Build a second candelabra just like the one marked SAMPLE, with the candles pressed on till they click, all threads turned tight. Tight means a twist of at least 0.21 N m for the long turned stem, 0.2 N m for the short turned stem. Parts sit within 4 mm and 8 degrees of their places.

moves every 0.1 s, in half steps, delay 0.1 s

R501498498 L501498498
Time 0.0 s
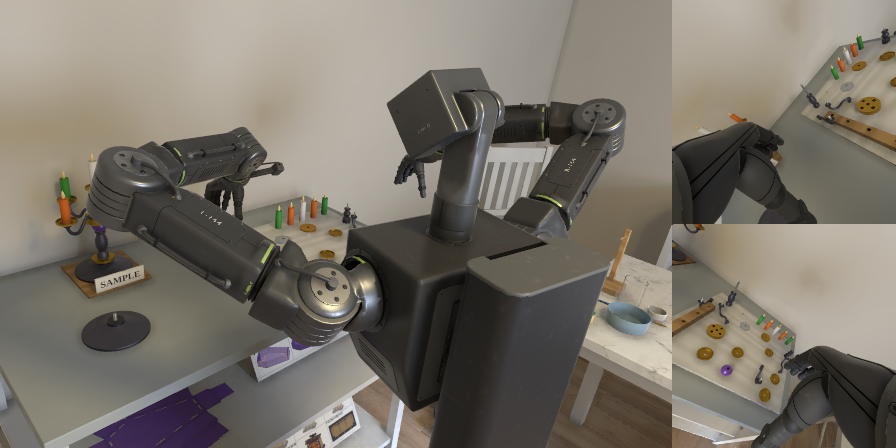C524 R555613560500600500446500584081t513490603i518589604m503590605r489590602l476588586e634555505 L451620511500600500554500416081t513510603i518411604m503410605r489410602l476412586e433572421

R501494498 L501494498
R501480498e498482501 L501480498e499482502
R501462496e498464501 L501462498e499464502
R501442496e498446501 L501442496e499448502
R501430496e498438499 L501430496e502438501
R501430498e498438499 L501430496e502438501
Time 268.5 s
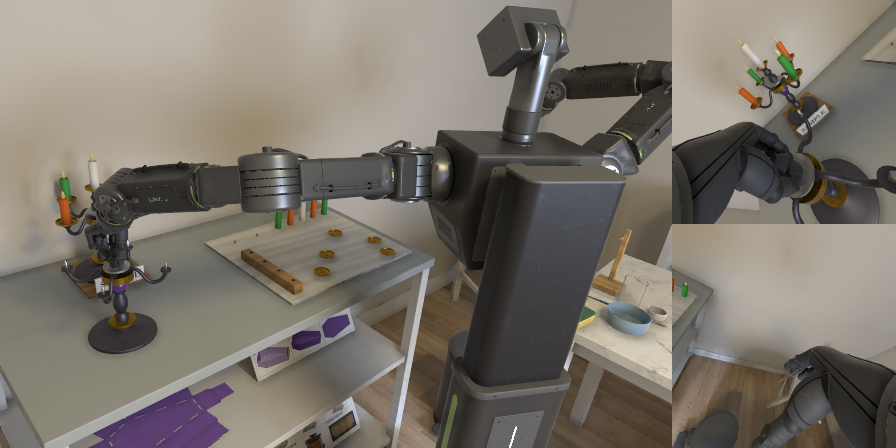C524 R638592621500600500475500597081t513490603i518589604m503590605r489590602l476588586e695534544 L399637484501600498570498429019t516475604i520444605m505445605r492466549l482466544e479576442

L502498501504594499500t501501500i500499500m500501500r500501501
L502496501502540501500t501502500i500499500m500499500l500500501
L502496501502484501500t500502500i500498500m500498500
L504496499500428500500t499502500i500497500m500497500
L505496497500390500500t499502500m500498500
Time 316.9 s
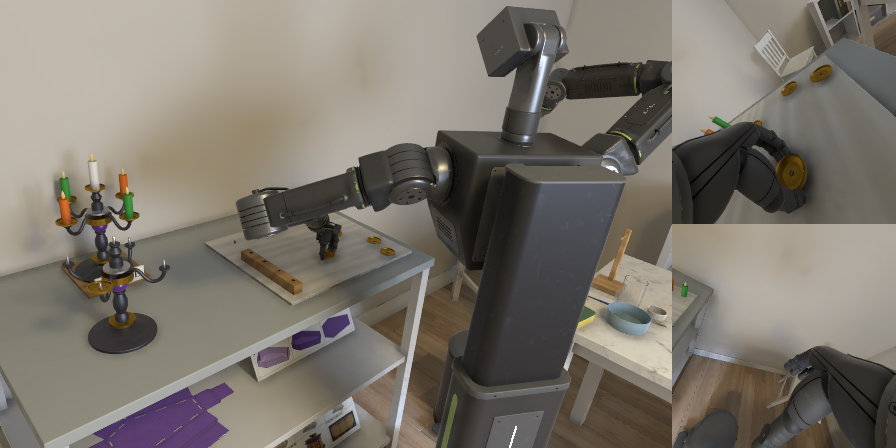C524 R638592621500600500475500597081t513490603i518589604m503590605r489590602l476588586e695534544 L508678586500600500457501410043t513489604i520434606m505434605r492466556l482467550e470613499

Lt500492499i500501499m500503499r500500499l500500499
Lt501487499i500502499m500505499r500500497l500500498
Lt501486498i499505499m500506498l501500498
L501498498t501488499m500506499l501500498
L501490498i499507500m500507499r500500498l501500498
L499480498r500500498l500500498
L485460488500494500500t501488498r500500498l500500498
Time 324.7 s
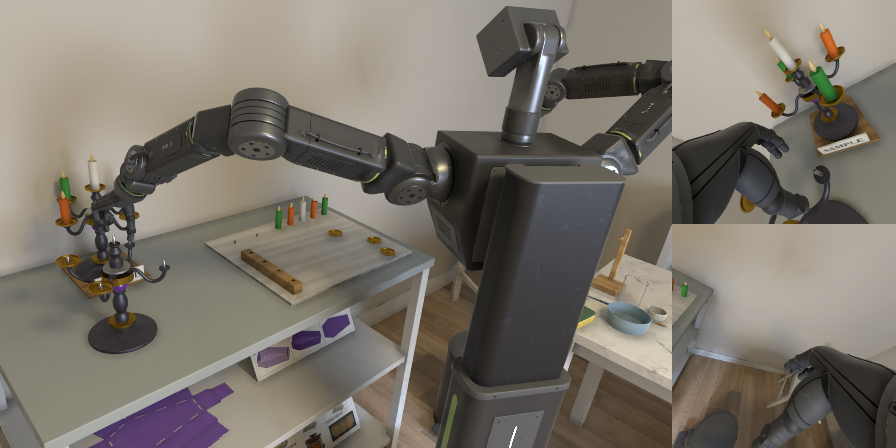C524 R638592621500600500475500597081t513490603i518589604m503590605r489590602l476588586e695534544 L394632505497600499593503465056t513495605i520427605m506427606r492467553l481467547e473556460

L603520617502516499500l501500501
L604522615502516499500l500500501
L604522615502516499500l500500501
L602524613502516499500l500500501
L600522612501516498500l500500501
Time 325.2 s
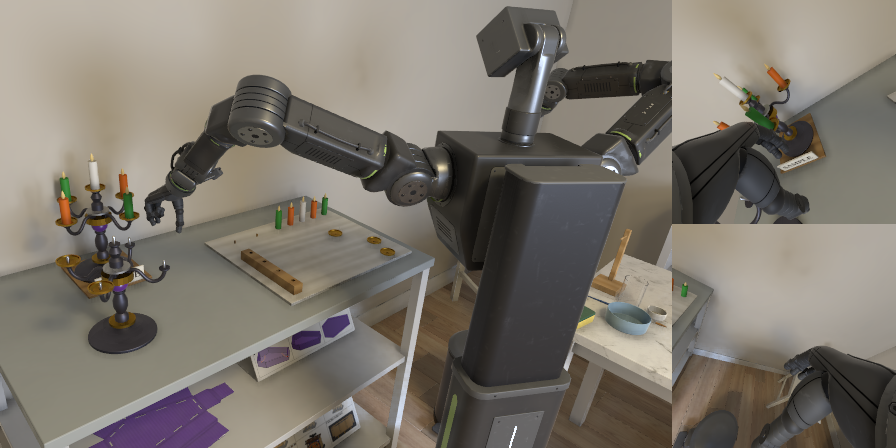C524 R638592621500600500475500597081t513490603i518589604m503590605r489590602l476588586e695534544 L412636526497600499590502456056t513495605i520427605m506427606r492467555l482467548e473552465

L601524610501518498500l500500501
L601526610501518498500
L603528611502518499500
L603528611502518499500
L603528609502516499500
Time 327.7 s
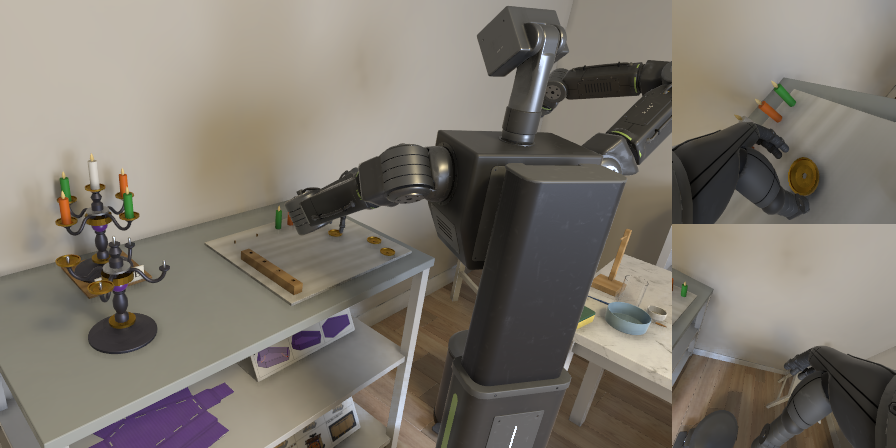C524 R638592621500600500475500597081t513490603i518589604m503590605r489590602l476588586e695534544 L513672623500600500558500418056t513495605i520427605m506427606r492467555l482467549e493624534

hold
hold
hold
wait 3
L497498497
hold
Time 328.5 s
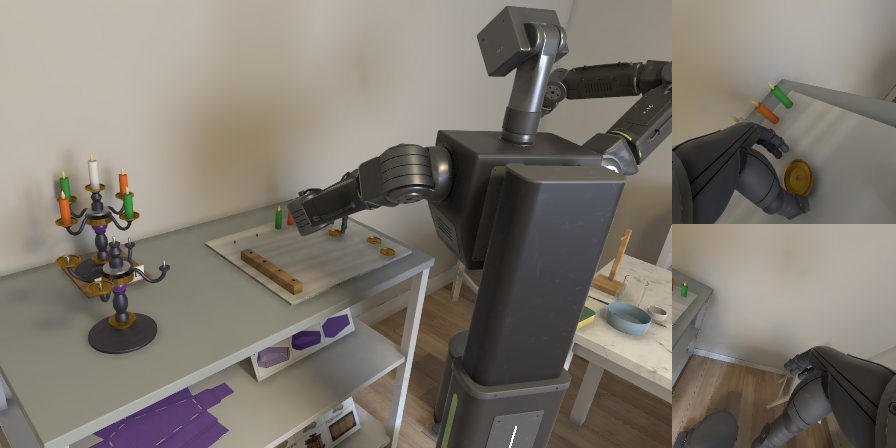C524 R638592621500600500475500597081t513490603i518589604m503590605r489590602l476588586e695534544 L514673623500600501557500418056t513495605i520427605m506427606r492467555l482467549e495625534

hold
hold
L497512495
L497524495498500501500
L497528495
L499524498t500498500i500502500m500503500l501501501
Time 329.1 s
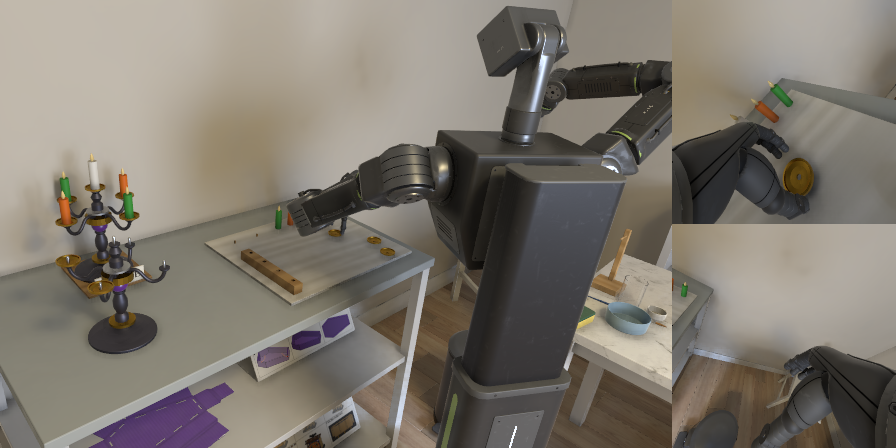C524 R638592621500600500475500597081t513490603i518589604m503590605r489590602l476588586e695534544 L513674623500600500557500418056t513495605i520427605m506427606r492467555l482467549e495625534

L499516498t500496500i500504500m500505500
L501510498t500496500i500505500m500505500
Lt500496500i500505500m500505500
L501502498t500496500i500505500m500505500
Lt500496500i500505500m500506500
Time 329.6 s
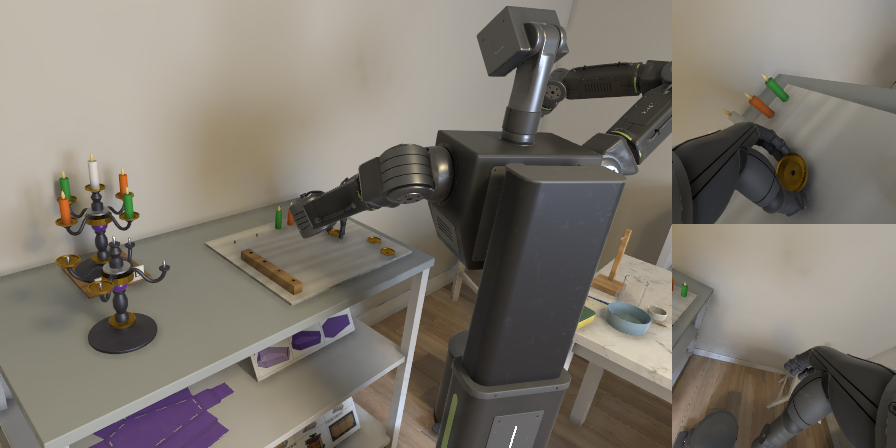C524 R638592621500600500475500597081t513490603i518589604m503590605r489590602l476588586e695534544 L513678623499600499557500418047t513491605i520432605m505432606r492467555l482467550e496626534

Lt500496500i500505500m500506500
Lt500501500i500501500m500506500
Lt500496500i499502500m500502500
Lt500491499i499503499m500503499r500499499l500500498
Lt501485498i499506499m500504498r500500497
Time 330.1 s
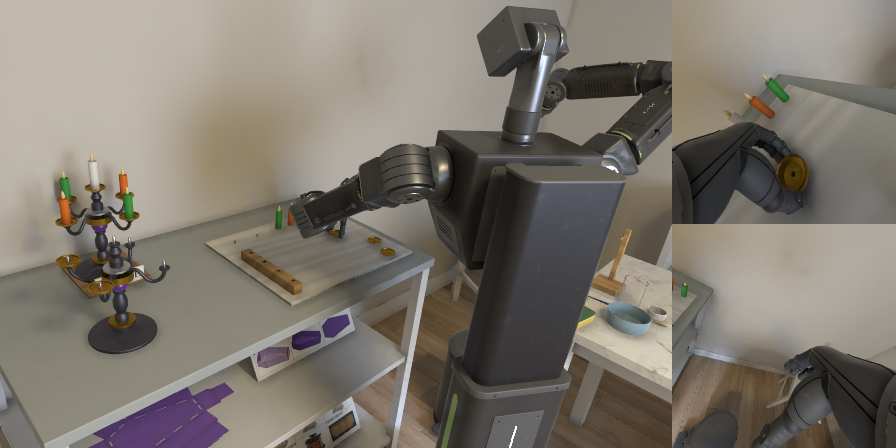C524 R638592621500600500475500597081t513490603i518589604m503590605r489590602l476588586e695534544 L513678623499600500557500418042t513491605i520436606m506437606r492467555l482467550e496626534

Lt501487498l501500498
L501498498t501487498i500507499m500506498r500500498l501500498
L501492498r500500498l501500498
L497480495r500500498l500500498
L488452482500502500500e470480490
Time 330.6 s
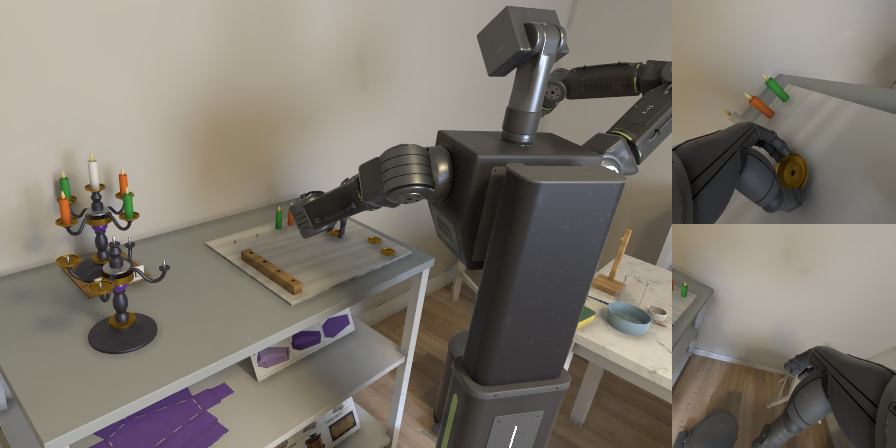C524 R638592621500600500475500597081t513490603i518589604m503590605r489590602l476588586e695534544 L513678623500600499557500418039t513488604i520436605m506437605r492466552l483467547e496626534

L477426463r500500498l500500498e449470474
L459410437500504500500e423452454
L444408415e404430435
L431416394500504500500m499506499r500499498l500499499e393408419
L426424385501504498500e396402403
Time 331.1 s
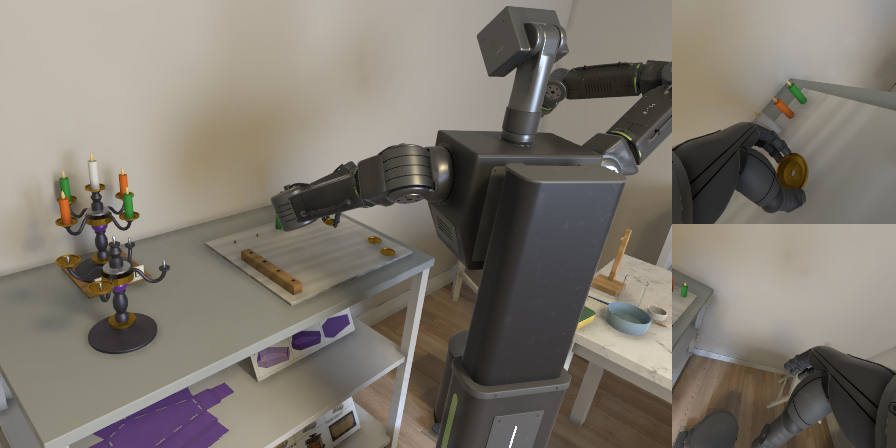C524 R638592621500600500475500597081t513490603i518589604m503590605r489590602l476588586e695534544 L507664614499600500556501417039t513488604i520436605m506437605r492467549l482467545e486620528

L421434377499504498500e408408388
L420440375499504498500
L420444373498504499500
L420446373498504499500i499508499r499499499l500499499
L419450372498504499500
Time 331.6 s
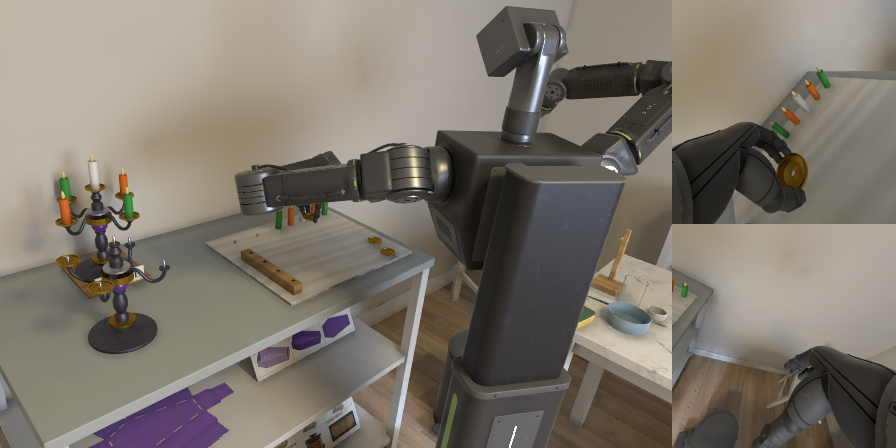C524 R638592621500600500475500597081t513490603i518589604m503590605r489590602l476588586e695534544 L492651591500600501553501415039t513488604i520436605m505437605r492466548l482466544e468603507

L419452372498506499500
L417454372
L419456372498506499500
L417458370
L419462370501506498500
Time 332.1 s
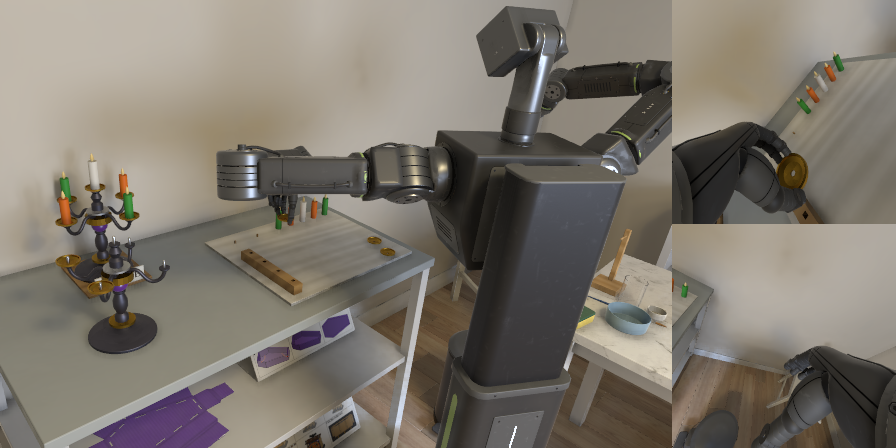C524 R638592621500600500475500597081t513490603i518589604m503590605r489590602l476588586e695534544 L475643567500600500550500414039t513488604i520436605m505437605r491465547l482465543e464584479

L417462370
L417464370500506500500
L417468370
L419470372498504499500
L419472372498504499500e568412446
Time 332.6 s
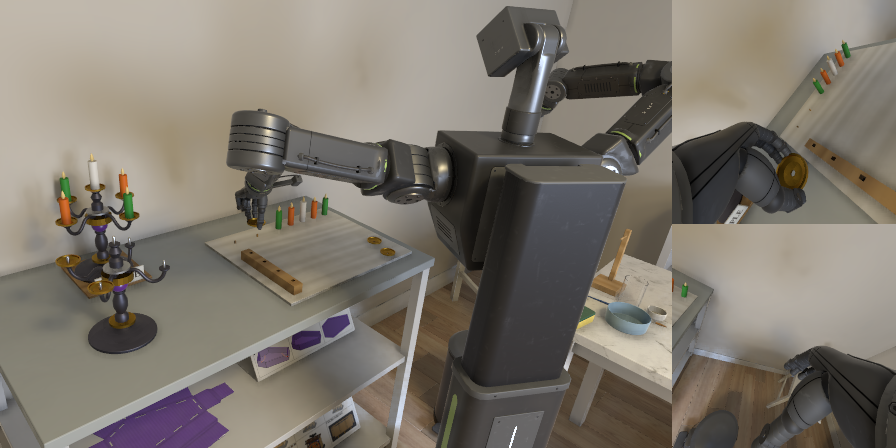C524 R638592621500600500475500597081t513490603i518589604m503590605r489590602l476588586e695534544 L459637542501600500547500412039t513488604i520436605m505437605r491465547l482465543e474562455

L417472372500504500500e566436449
L413472371e560482433
L413476369501504502500
L413480369
L418486368500506500500
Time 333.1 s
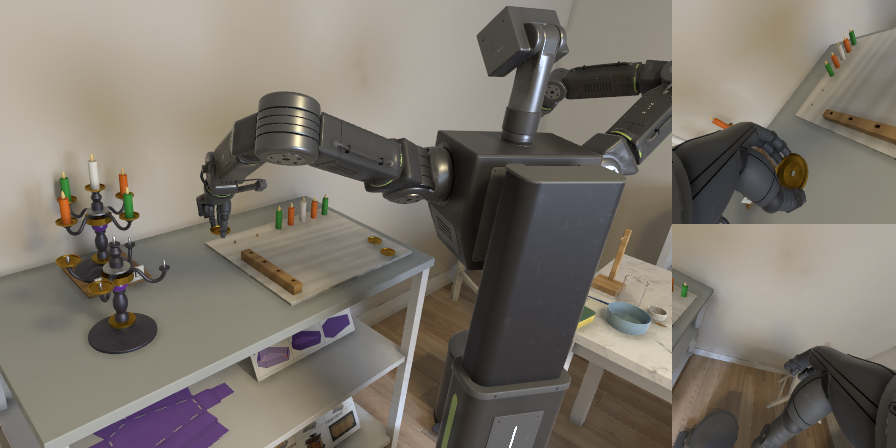C524 R638592621500600500475500597081t513490603i518589604m503590605r489590602l476588586e695534544 L442632517500600500545500411039t513488604i520436605m505437605r491465547l482465543e486552442

L420492368501506498500
L422498373501506498500
L428502383501506498500
L440506401
L461504431
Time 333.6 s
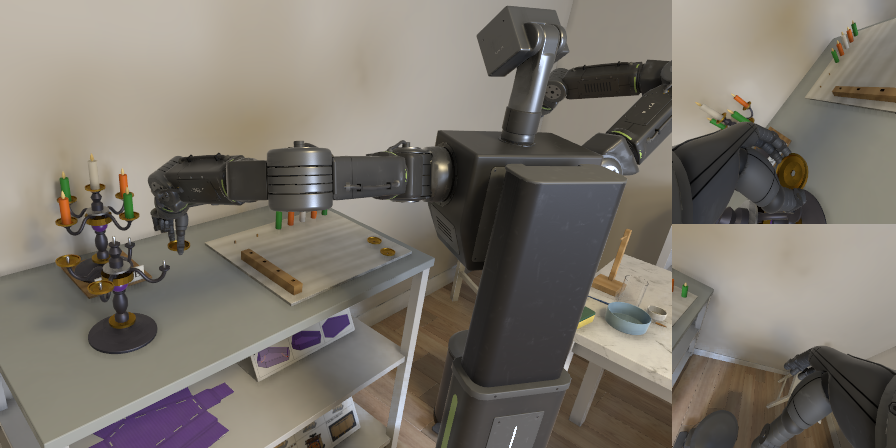C524 R638592621500600500475500597081t513490603i518589604m503590605r489590602l476588586e695534544 L428631495501600501543500410039t513488604i520436605m505437605r491465547l482465543e492567430

L479502463498502501500
hold
hold
hold
hold
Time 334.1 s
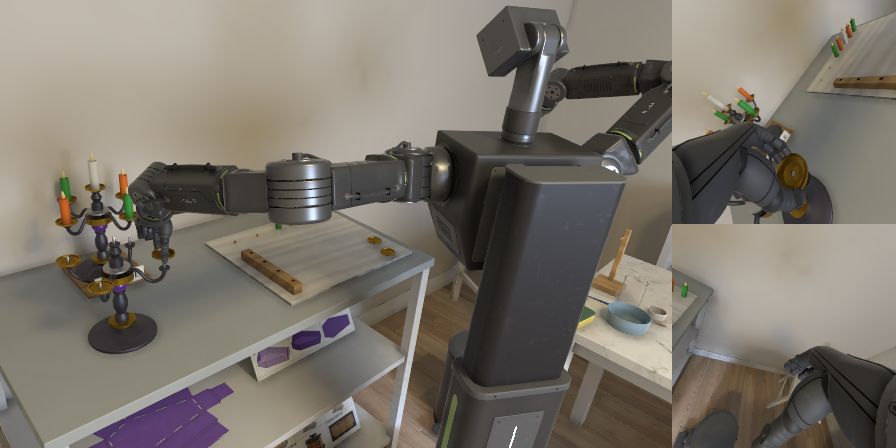C524 R638592621500600500475500597081t513490603i518589604m503590605r489590602l476588586e695534544 L422632486501600500541500409039t513488604i520436605m505437605r491465547l482465543e492571430

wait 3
L504498501
hold
hold
Lt500487498m501505499r500499500
hold
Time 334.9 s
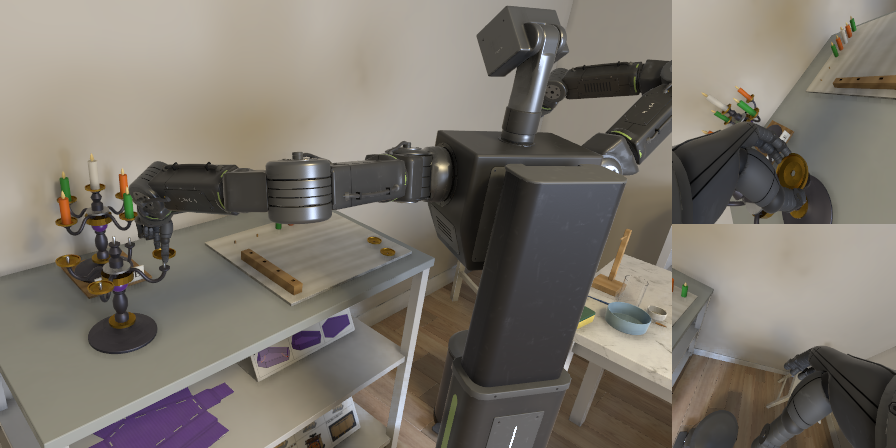C524 R638592621500600500475500597081t513490603i518589604m503590605r489590602l476588586e695534544 L422632486501600500541499409039t513488604i520436605m505437605r491465547l482465543e492570430

hold
L500504500501500498500
L500510500
L500516500503500497500
L500520500
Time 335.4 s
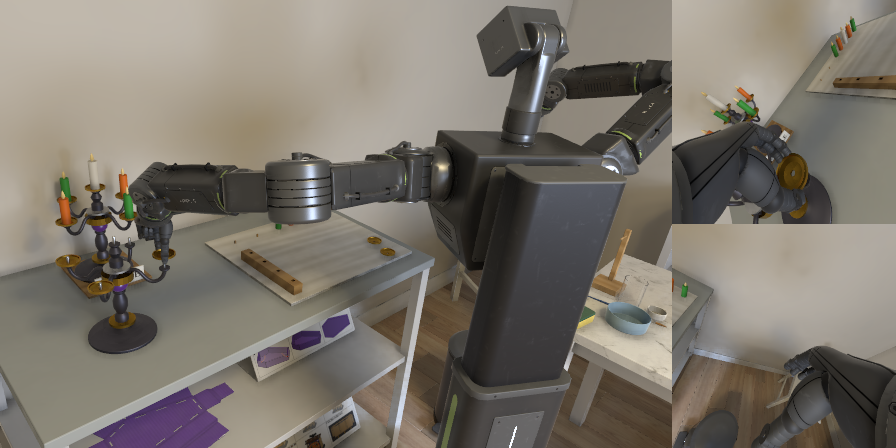C524 R638592621500600500475500597081t513490603i518589604m503590605r489590602l476588586e695534544 L422632486502600500541499409039t512488604i520436605m506437605r491464547l482465543e492571430

L501526498
L501530498500500500500
L502524499
hold
hold
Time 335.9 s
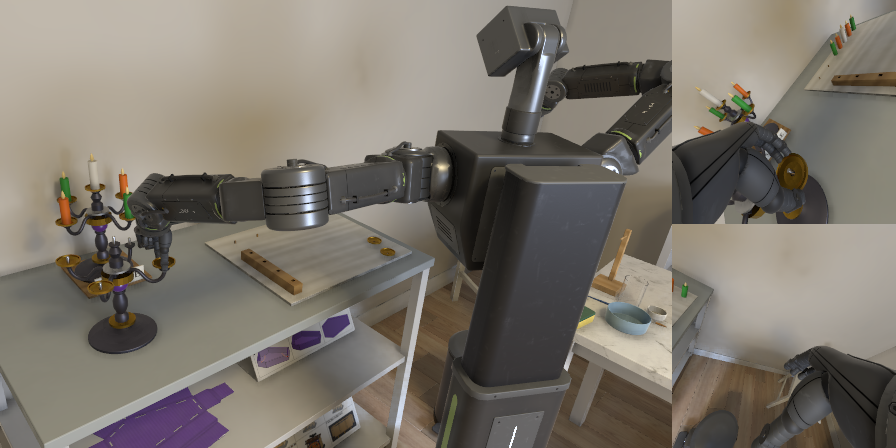C524 R638592621500600500475500597081t513490603i518589604m503590605r489590602l476588586e695534544 L422637486503600501541500409039t512488604i520436605m506437605r491464547l482465543e491573430

hold
Lt502487499i498507499m500506499
hold
Lt502490499i499506499m500504499
L501500498t500497500i500502500m500501500
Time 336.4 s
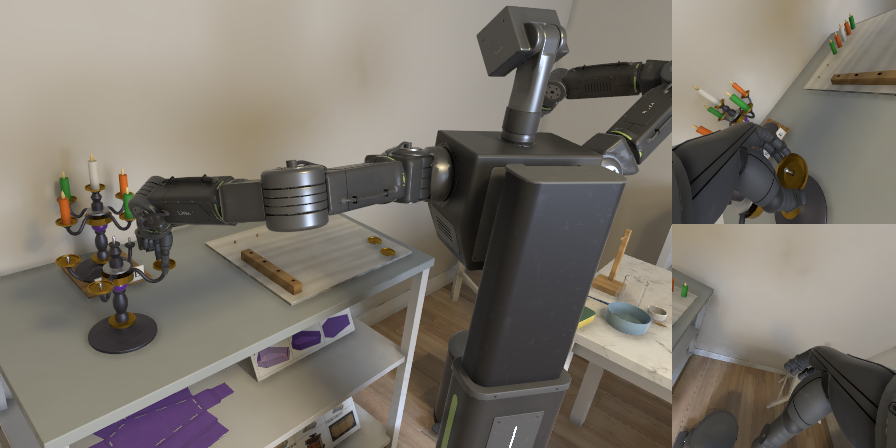C524 R638592621500600500475500597081t513490603i518589604m503590605r489590602l476588586e695534544 L422638486503600501541500409039t512488605i519436605m506437606r491464547l482465543e491574430

Lt499500500i501500500m500499500
Lt499501500i501499500m500499500
L502496501t499502500i500498500m500498500
L502482501t500502500i500497500m500497500
L504468501t500502500
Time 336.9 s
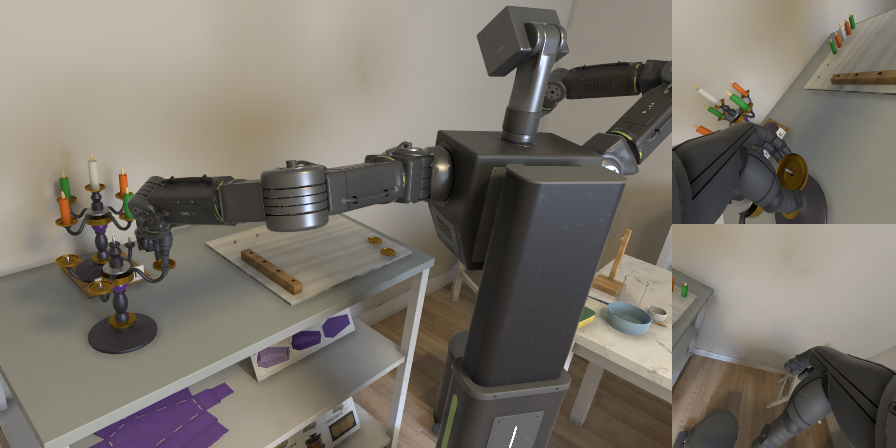C524 R638592621500600500475500597081t513490603i518589604m503590605r489590602l476588586e695534544 L422638486503600501541500409043t512490605i521435605m506435606r491464547l482465543e491574430

L516462510500502500500t500506500i500492500m500492500r500500501l500500502
L534464526500504500500t501504500r500502505l500501503
L563476550500508500500r500501504l501502503
L586492573500510500500i500499500l501501504e516460496
L603506588500514500500r500500502e510456503
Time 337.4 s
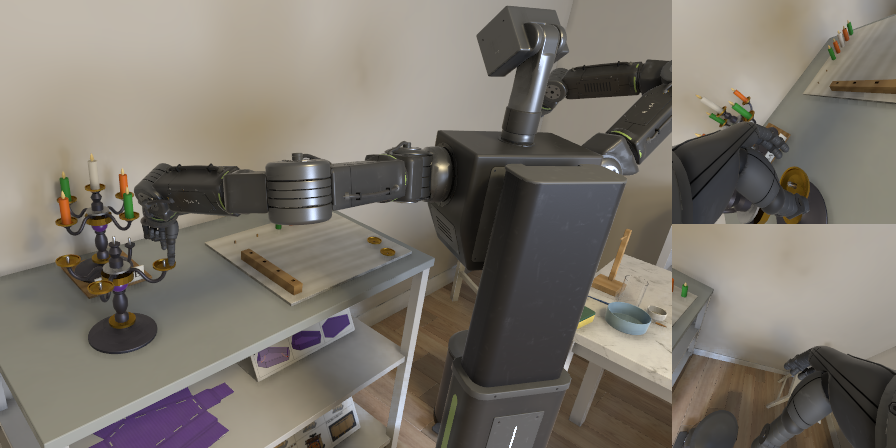C524 R638592621500600500475500597081t513490603i518589604m503590605r489590602l476588586e695534544 L426632490503600500540499408056t512495605i520426606m506427606r491466551l482467546e493570429

L611516594500514500500m499500500l500500503
L615522597502516501500r500500502
L616526598502516501500r500500502
L617528596502518501500
L615530595500518500500
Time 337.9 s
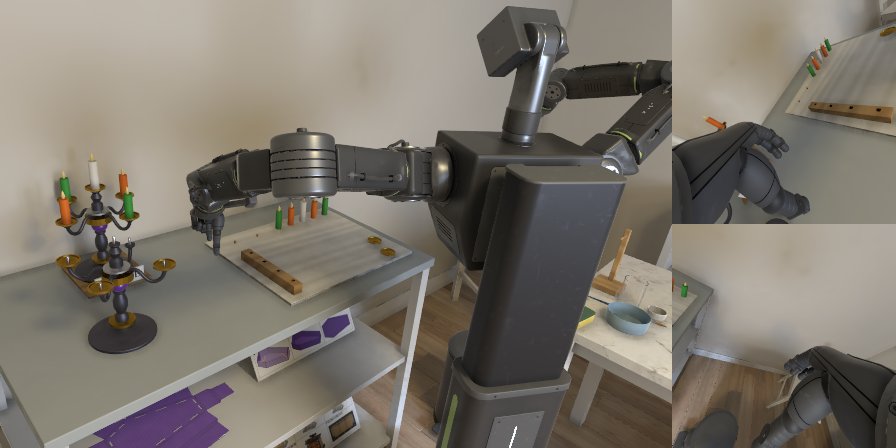C524 R638592621500600500475500597081t513490603i518589604m503590605r489590602l476588586e695534544 L446635507502600500531499405057t513495605i520427606m505426606r491466554l482467549e493561432

L613532595500518500500r500500501
L617536596501520498500e441468581
L619538596503520497500e439524558
Re504506501 L619538596503520497500
L615536595504518499500
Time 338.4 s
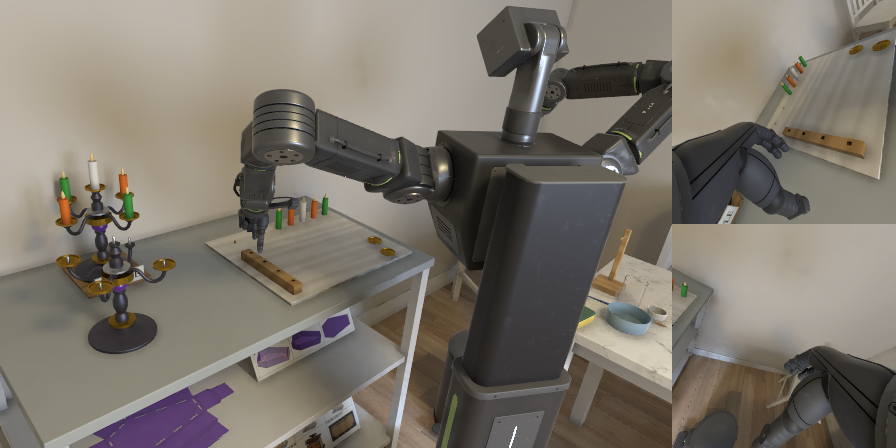C524 R638592621500600500475500597081t513490603i518589604m503590605r489590602l476588586e695534544 L468642526501600498519498402057t513495605i520427606m505426606r491466555l482467550e483553445

L611534594504518501500
L609534596503518503500
L609534596501518502500
L611536596501520502500
L611536594502520501500
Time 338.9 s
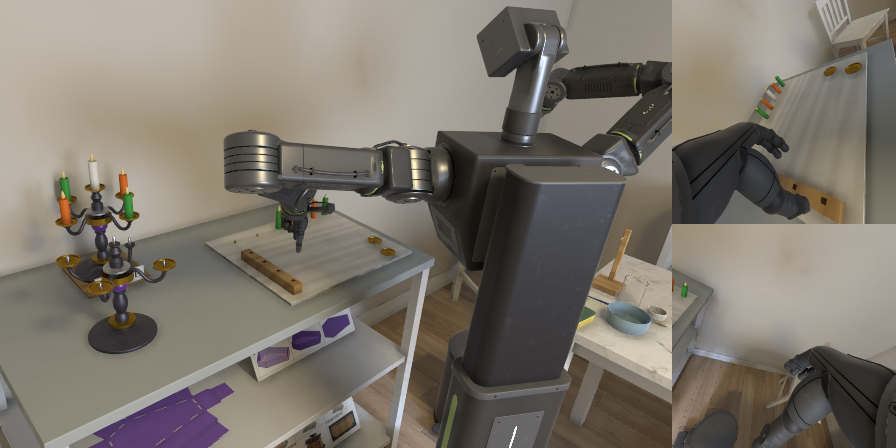C524 R638592621500600500475500597081t513490603i518589604m503590605r489590602l476588586e695534544 L490649545501600499506499400057t513495605i520427606m505426606r491466555l482467550e470572457

L612538592502520501500
L612538592502518501500
L612540592502518501500
L614540593502518501500
L612540592502518501500e524580649
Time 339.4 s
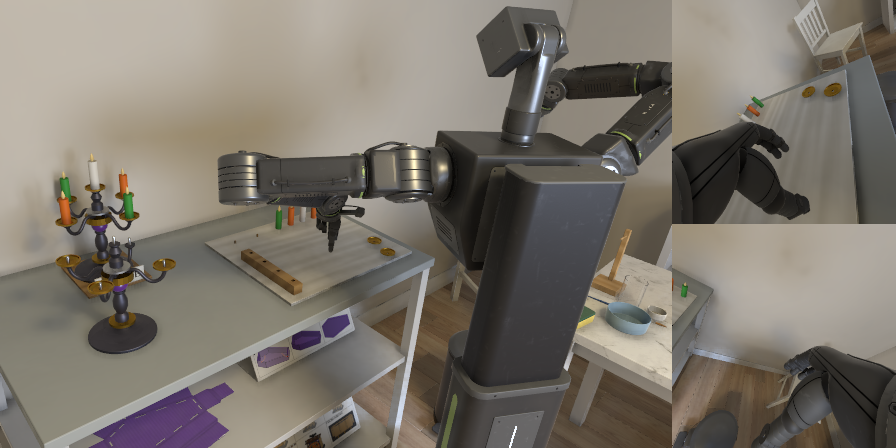C524 R638592621500600500475500597081t513490603i518589604m503590605r489590602l476588586e695534544 L512657563501600499493500400057t513495605i520427606m505426606r491466555l482467550e463590485

L612540592502518501500e537572647
L612540592502516501500e549566642
L612540592502516501500e560562637
L612542592502516501500e571558629
L608542589500514500500
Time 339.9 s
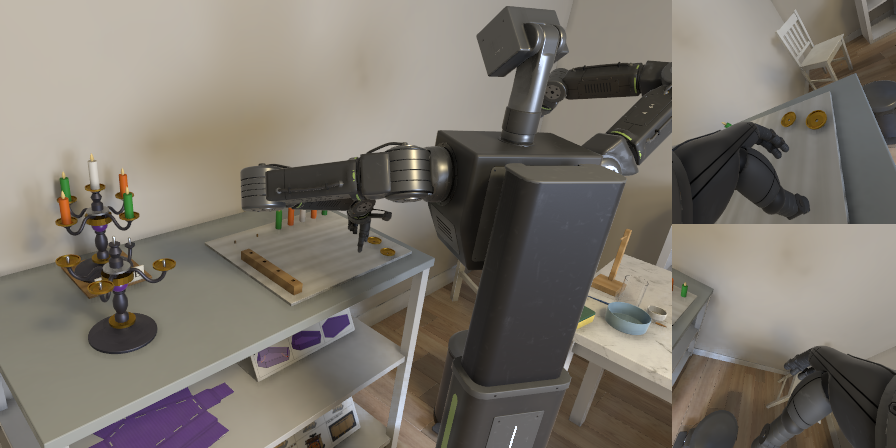C524 R638592621500600500475500597081t513490603i518589604m503590605r489590602l476588586e695534544 L533665582500600500482500402057t513495605i520427606m505426606r491466555l482467550e470604513

L598538581500512500500
L585532569500510500500
L556522546
L531512525
hold
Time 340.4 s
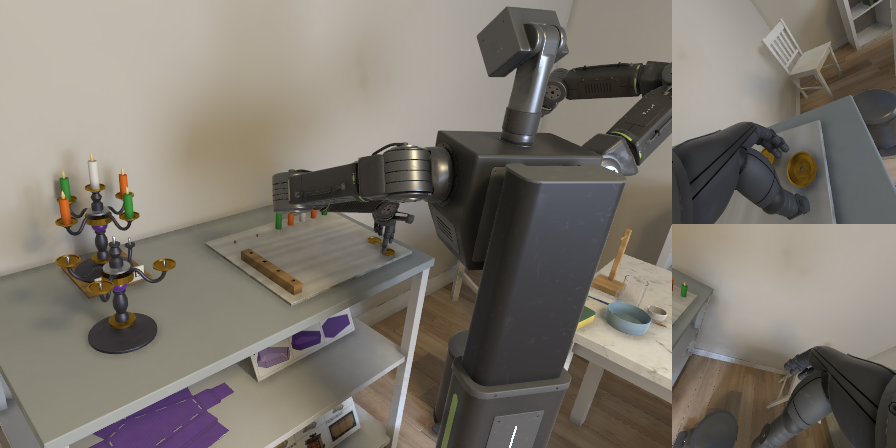C524 R638592621500600500475500597081t513490603i518589604m503590605r489590602l476588586e695534544 L552672597500600499474499403057t513495605i520427606m505426606r491466555l482467550e484613533

hold
hold
hold
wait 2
L497500497
hold
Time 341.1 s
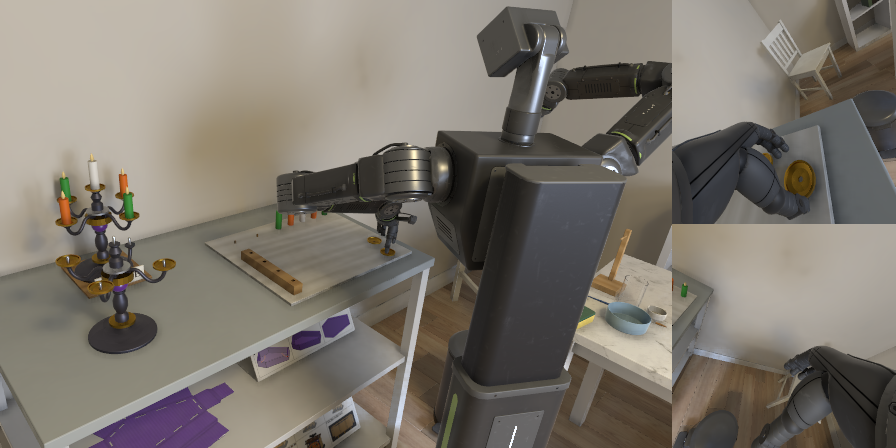C524 R638592621500600500475500597081t513490603i518589604m503590605r489590602l476588586e695534544 L553673599500600500474500404057t513495605i520427606m505426606r491466555l482467550e486614534

hold
hold
hold
L500512494502500501500
L498522491
L498526491
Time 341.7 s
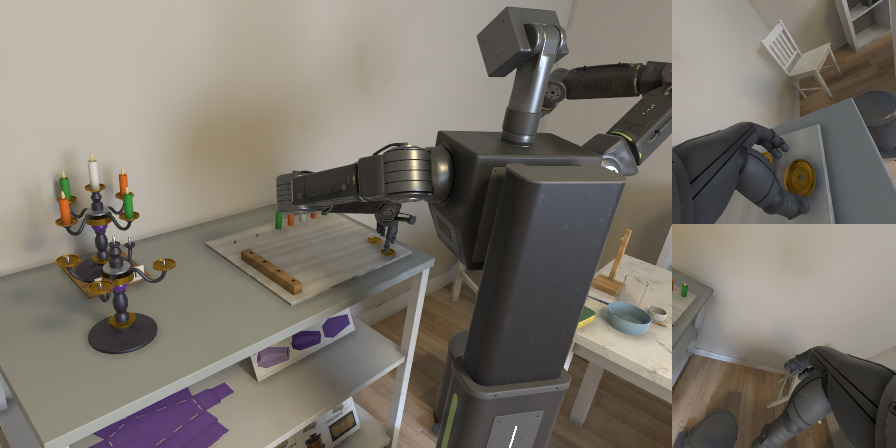C524 R638592621500600500475500597081t513490603i518589604m503590605r489590602l476588586e695534544 L553674598500600500474500404057t513495605i520427606m505426606r491466555l482467550e485614533

L499522496t500498500i500502500m500503500
L499514498t500496500i500504500m500505500
L501508498m500505500
L501504498t500496500i500504500m500505500
Lt500496500i500505500m500506500
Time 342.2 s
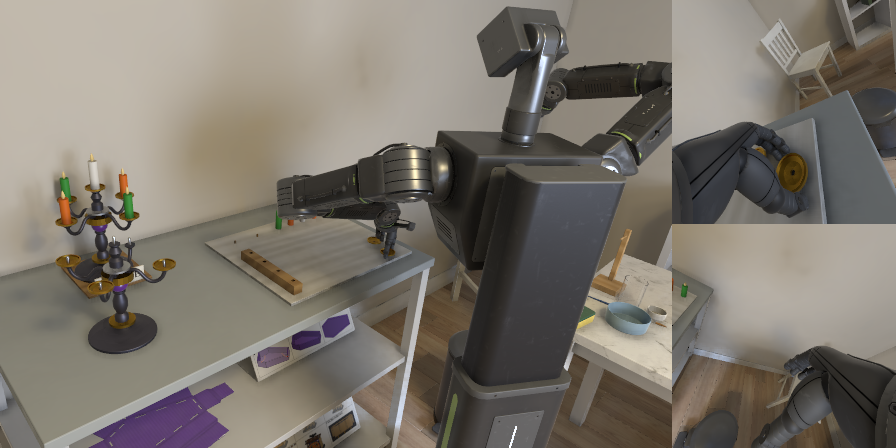C524 R638592621500600500475500597081t513490603i518589604m503590605r489590602l476588586e695534544 L553678598500600500474500404050t513493605i520430606m505430606r491466555l482467550e486616532

Lt500496500i500505500
Lt500496500i500505500m500506500
Lt499500500i500506500m500506500
Lt500499500i500501500m500501500
Lt500493499i499502499m500502499r500500499
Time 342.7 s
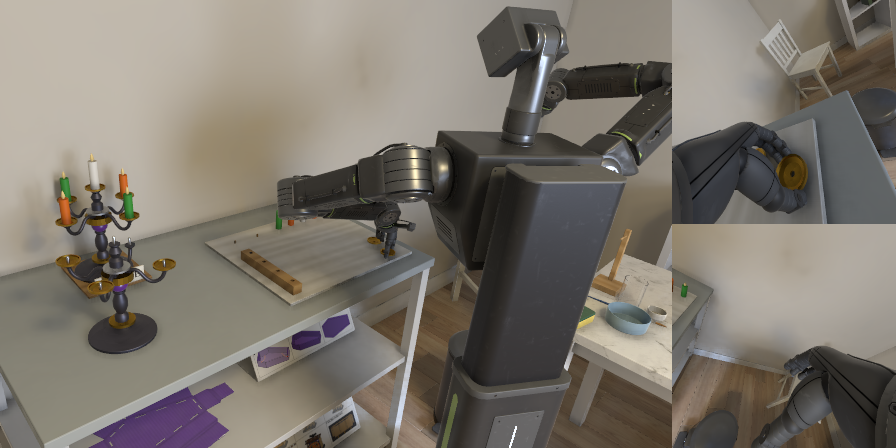C524 R638592621500600500475500597081t513490603i518589604m503590605r489590602l476588586e695534544 L553678598500600501474501404042t513490605i520435606m505435606r491466555l482467550e486616533

Lt501487498i499503499m500503498r500500498l501500498
Lt501486498i499505499m500505498
L499498498t501487498i499507499m500507498r500500498
L499492498m500507499r500500498l501500498
L495482497r500500498
